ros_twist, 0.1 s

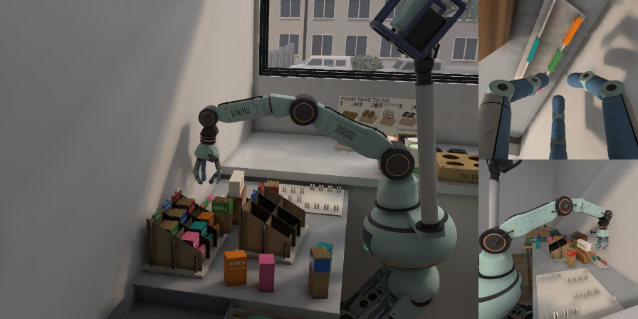R 665 -67 129, 8 -1 -100, 98 -20 8, 29, tips 0 -22 146, 19 11 146, -19 11 146. Base. Camera 451 1712 750, 4 -96 -29, -100 -5 1

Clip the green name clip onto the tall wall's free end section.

twist: {linear: {x: 0.004, y: -0.001, z: -0.162}, angular: {x: 0.04, y: -0.08, z: 0.07}}
gripper: {position: 0.029}
thumb: {thumb_x: 0.000, thumb_y: 0.000, thumb_z: 0.000}
index: {index_x: 0.000, index_y: 0.000, index_z: 0.000}
middle: {middle_x: 0.000, middle_y: 0.000, middle_z: 0.000}
cmd_vel: {linear: {x: 0.000, y: 0.000}, angular: {z: 0.00}}
